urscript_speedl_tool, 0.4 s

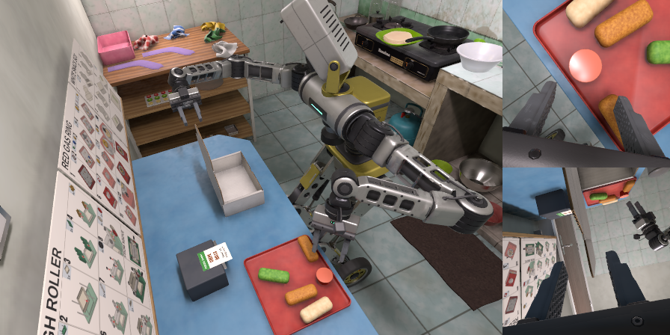R -261 594 903, 34 35 -88, 93 0 36, 43. L 143 749 450, -17 93 -33, -90 0 44, 64. Base. Camera 832, -6 68 73, 100 9 0

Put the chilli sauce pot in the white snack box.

speedl(in_tool([0.000, 0.000, 0.000, 0.00, 0.00, 0.00]), a=5) # right
rq_move(156) # right
speedl(in_tool([0.022, -0.015, 0.104, -0.29, 0.01, 0.73]), a=5) # left
rq_move(115) # left
set_base([0.000, 0.000, 0.000])
